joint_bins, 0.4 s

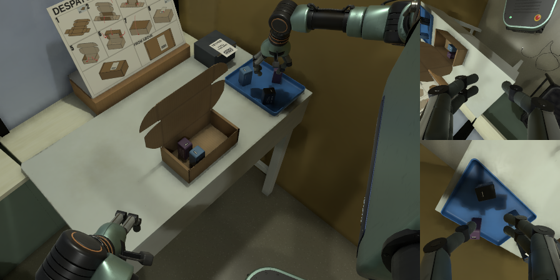R joints -11 54 80 47 -68 -26, 373 -607 113, 7 -17 -98, 94 35 1, 47, tips 0 -33 145, 12 31 147, -12 31 146. L joints 10 0 105 31 -107 -70, 475 123 230, 8 -48 -87, -13 86 -49, 40, tips 0 29 145, 12 -28 146, -12 -28 146. Torso joints 831. Base. Camera 238 318 926, 20 -57 -80, -93 -37 3

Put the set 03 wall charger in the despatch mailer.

156 122 60 135 142 105 94 128 128 128 128 128 128 128 128 128 128 128 128 128 128 128 80 128 128 128 128 128 128 128 128 128 128 128 128 128
